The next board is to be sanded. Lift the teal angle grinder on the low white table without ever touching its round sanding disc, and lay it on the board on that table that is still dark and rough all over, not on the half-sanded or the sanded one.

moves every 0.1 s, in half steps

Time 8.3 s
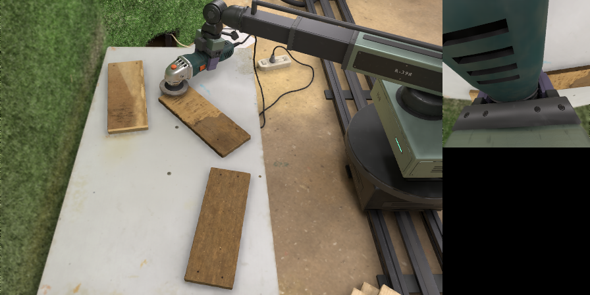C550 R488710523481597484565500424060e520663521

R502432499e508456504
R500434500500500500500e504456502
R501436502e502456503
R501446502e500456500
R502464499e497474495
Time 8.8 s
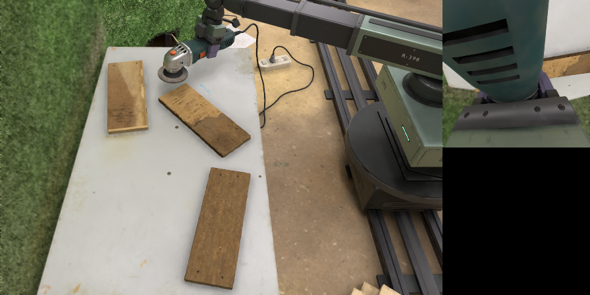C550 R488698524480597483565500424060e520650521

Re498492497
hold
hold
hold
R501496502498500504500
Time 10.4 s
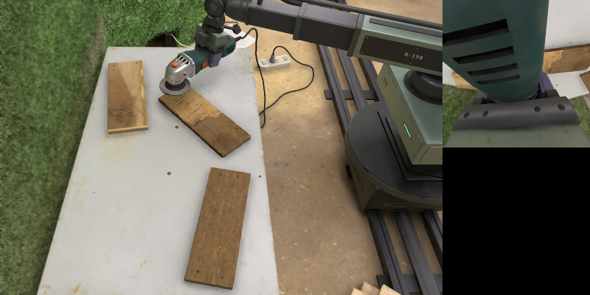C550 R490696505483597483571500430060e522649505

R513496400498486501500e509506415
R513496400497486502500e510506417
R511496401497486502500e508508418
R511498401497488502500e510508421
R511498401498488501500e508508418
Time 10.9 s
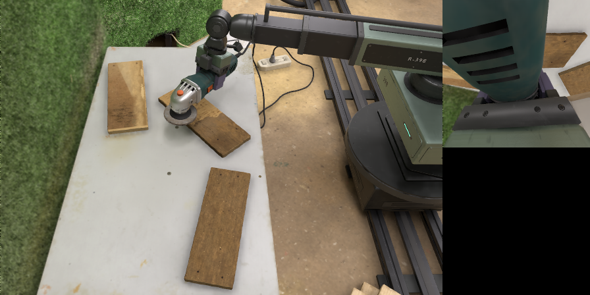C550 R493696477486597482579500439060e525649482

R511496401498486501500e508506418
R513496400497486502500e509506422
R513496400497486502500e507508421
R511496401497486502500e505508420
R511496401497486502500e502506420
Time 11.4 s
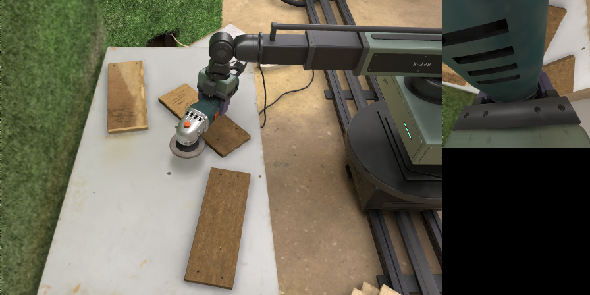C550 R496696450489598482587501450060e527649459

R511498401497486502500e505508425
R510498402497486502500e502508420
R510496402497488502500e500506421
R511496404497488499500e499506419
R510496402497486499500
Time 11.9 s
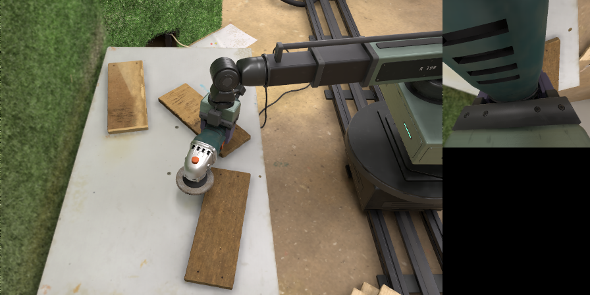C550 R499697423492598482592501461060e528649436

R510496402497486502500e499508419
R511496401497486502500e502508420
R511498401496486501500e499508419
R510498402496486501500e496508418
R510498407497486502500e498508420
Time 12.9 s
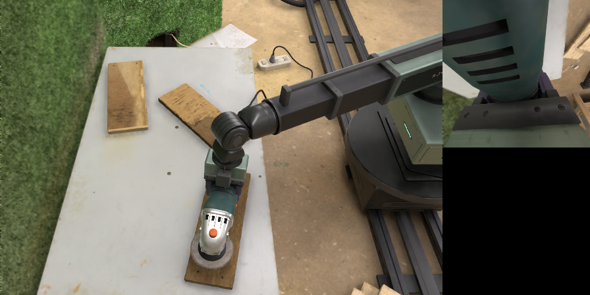C550 R504697378496598483598501482060e528648398

Re496508498
Re496508501
Re496508501
Re496508501
Re496508501
R500498500497498499500e496508501
Re496508501
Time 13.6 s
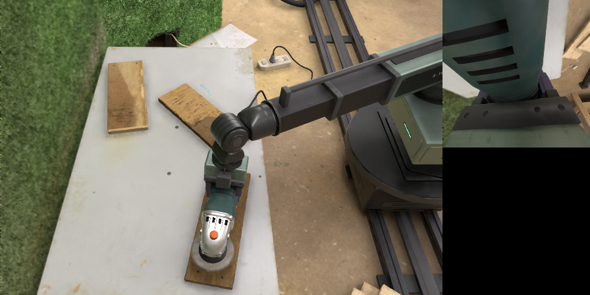C550 R504697378497598483599500483060e528649397

R500506500496500501500e499518506
R501520502e499528503
R501538502e498536501
R500544500e497544499
R500546500e497544499
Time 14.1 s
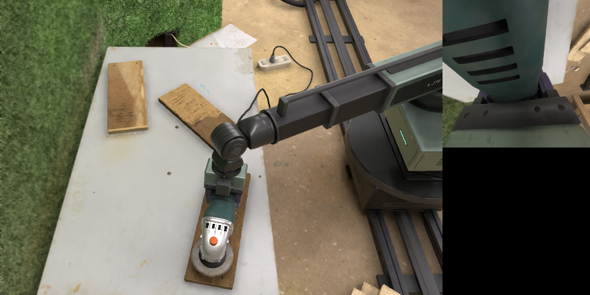C550 R504705378497598483598500482060e528656397

R500546500e498544501
R500546500e498544501
R500544500e498544501
R500534500e501544504
R501520502e500530500
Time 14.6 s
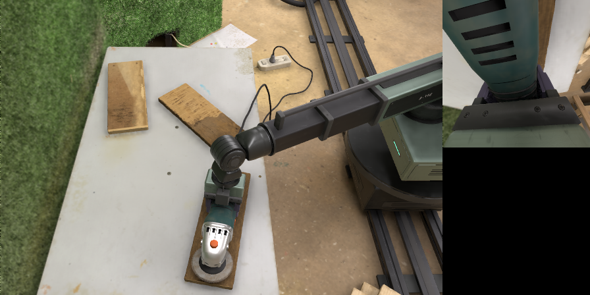C550 R504716378497598481598500483060e528668398

Re498512494
hold
hold
hold
R499508498503500498534
hold
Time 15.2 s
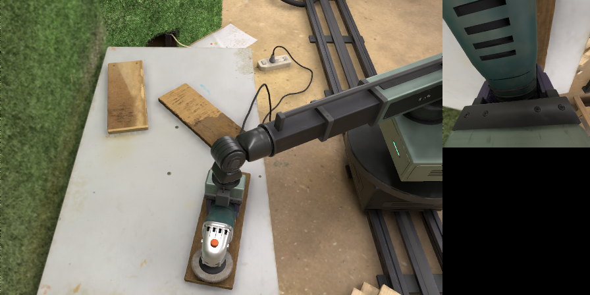C550 R504717378497598482598500482060e528669398

hold
hold
R500500500501500502500
hold
hold
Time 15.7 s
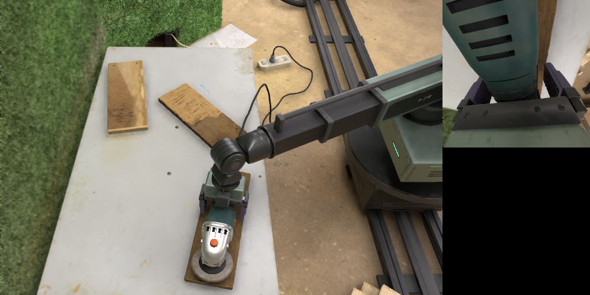C550 R504717378497598482598500482094e528670397

hold
R500498500
R500490500e500490500
R500476500e500476500
R500462500e500464500
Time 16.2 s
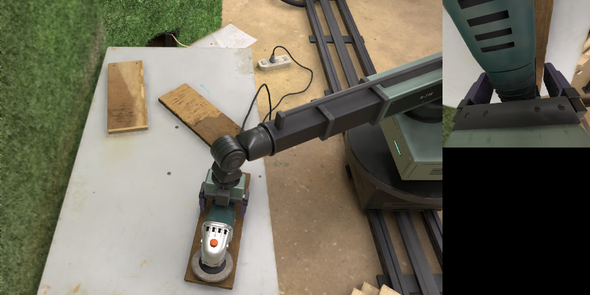C550 R504714378497598482598500482094e528667397

R500452500e499458503
R500442500e501456504
R500442500e499456503
R500444500e499456503
R500444500e500458500
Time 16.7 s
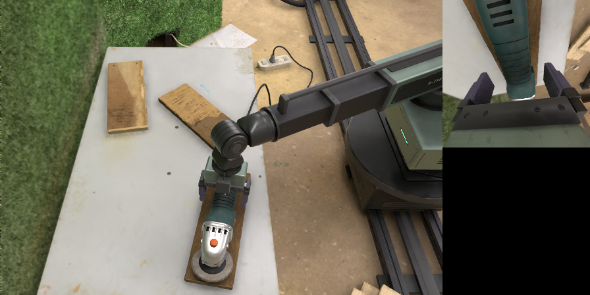C550 R504701378496598482598500482094e528655398

R500444500e500456500
R500444500e500456500
R500444500e500456500
R500444500e500456500
R500450500e499456498
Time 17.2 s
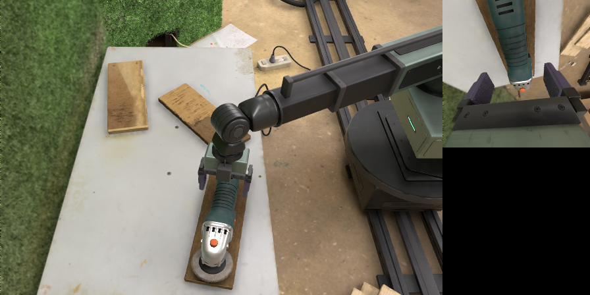C550 R504689378496598482598500482094e528642398

R500462500e498460497
R500478500e499478498
hold
R500502500
hold
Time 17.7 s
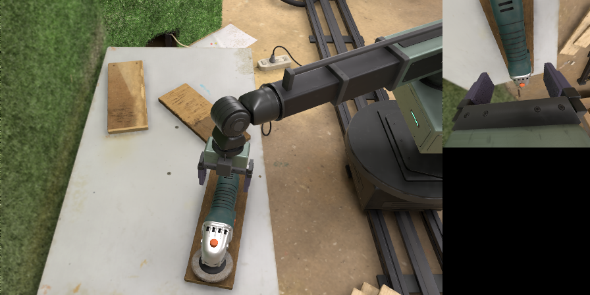C550 R504685378497598482598500482094e528637397

hold
hold
hold
hold
hold
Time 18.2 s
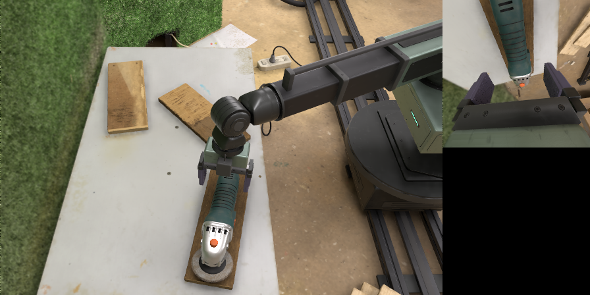C550 R504685378497598482598500482094e528637397

hold
hold
hold
hold
hold
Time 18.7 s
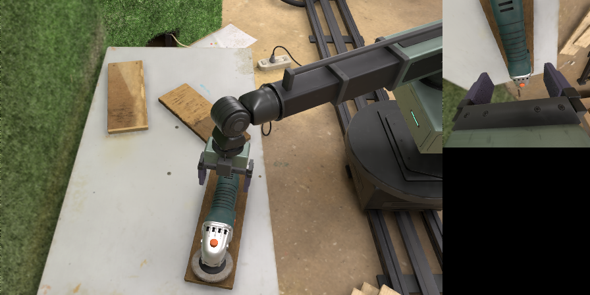C550 R504685378497598482598500482094e528637397

done
